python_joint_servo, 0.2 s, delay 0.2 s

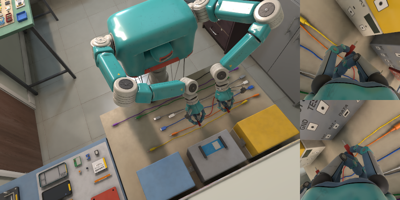R joints 102 19 -95 93 63 -70 -79, 502 33 74, 56 3 -83, -83 -5 -56, 0, tips 0 24 79, 8 0 122, 0 -5 96, -11 0 122. L joints 107 53 -114 120 55 -59 -71, 498 196 74, 56 6 -83, 82 8 56, 0, tips 0 -24 80, 10 0 121, 0 5 96, -9 0 121. Torso joints 423. Base. Camera 774 -205 1021, -46 6 -89, 36 92 -13
right.servo_j([1.774, 0.338, -1.663, 1.622, 1.099, -1.226, -1.379])
right.gripper.move(0.000)
right.move_thumb(0.000, 0.024, 0.079)
right.move_index(0.008, 0.000, 0.122)
right.move_middle(0.000, -0.005, 0.096)
right.move_ring(-0.011, 0.000, 0.122)
left.servo_j([1.865, 0.929, -1.995, 2.097, 0.966, -1.022, -1.237])
left.gripper.move(0.000)
left.move_thumb(0.000, -0.024, 0.080)
left.move_index(0.010, 0.000, 0.121)
left.move_middle(0.000, 0.005, 0.096)
left.move_ring(-0.009, 0.000, 0.121)
torso.move(0.423)
base.move(0.000, 0.000, 0.000)

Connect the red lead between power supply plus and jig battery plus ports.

right.servo_j([1.703, 0.282, -1.692, 1.414, 1.080, -1.117, -1.517])
right.move_thumb(0.000, 0.024, 0.085)
right.move_index(-0.006, 0.000, 0.113)
right.move_middle(0.000, -0.012, 0.085)
right.move_ring(0.004, 0.000, 0.113)
left.servo_j([1.791, 0.846, -2.021, 1.894, 0.946, -0.912, -1.311])
left.move_thumb(0.000, -0.024, 0.085)
left.move_index(-0.005, 0.000, 0.113)
left.move_middle(0.000, 0.012, 0.085)
left.move_ring(0.005, 0.000, 0.112)
base.move(0.000, 0.000, 0.001)
